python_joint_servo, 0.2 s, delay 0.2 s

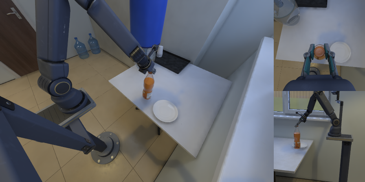R joints -16 31 -55 122 94 45 69, 554 -145 323, 64 8 -77, 12 -99 -1, 29. Camera 164 -407 693, 44 44 -78, 71 -71 0
arm.servo_j([-0.285, 0.535, -0.958, 2.136, 1.643, 0.789, 1.204])
arm.gripper.move(0.029)

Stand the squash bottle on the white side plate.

arm.servo_j([-0.081, 0.676, -0.978, 1.947, 1.622, 0.872, 1.329])
arm.gripper.move(0.000)
